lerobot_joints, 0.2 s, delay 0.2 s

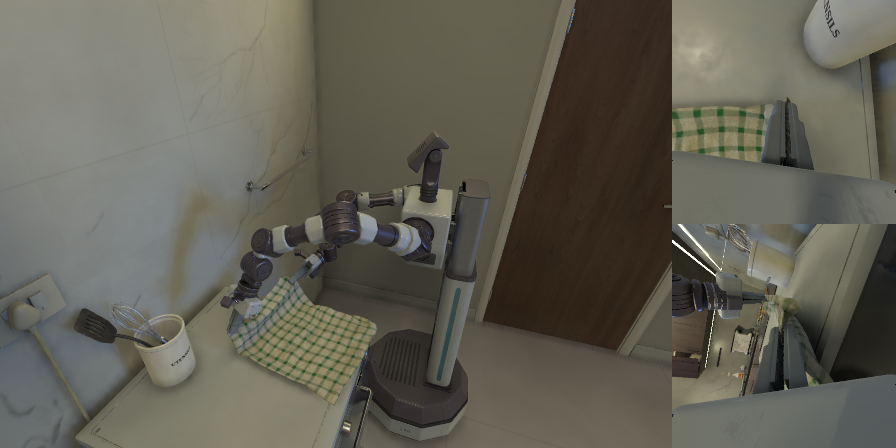R joints 85 -9 -110 88 12 -29 -36, 492 370 936, 37 92 -15, 49 -33 -81, 4. L joints -38 135 5 79 -48 11 1, 544 641 943, 26 43 -87, 91 -41 8, 2. Torso joints 600. Camera 15 1168 1683, 30 -83 -48, -94 -33 -1
{"right_j1.pos": 84.5, "right_j2.pos": -8.7, "right_j3.pos": -110.0, "right_j4.pos": 87.7, "right_j5.pos": 12.5, "right_j6.pos": -28.8, "right_j7.pos": -36.0, "right_grip.pos": 4, "left_j1.pos": -37.9, "left_j2.pos": 134.9, "left_j3.pos": 4.8, "left_j4.pos": 79.1, "left_j5.pos": -48.1, "left_j6.pos": 10.9, "left_j7.pos": 0.6, "left_grip.pos": 2, "t1.pos": 599.7}

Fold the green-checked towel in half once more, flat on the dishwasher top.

{"right_j1.pos": 87.8, "right_j2.pos": -9.2, "right_j3.pos": -111.4, "right_j4.pos": 91.3, "right_j5.pos": 14.5, "right_j6.pos": -30.7, "right_j7.pos": -42.3, "right_grip.pos": 0, "left_j1.pos": -30.5, "left_j2.pos": 132.7, "left_j3.pos": 2.3, "left_j4.pos": 83.9, "left_j5.pos": -49.8, "left_j6.pos": 9.5, "left_j7.pos": -0.5, "left_grip.pos": 0, "t1.pos": 599.8}
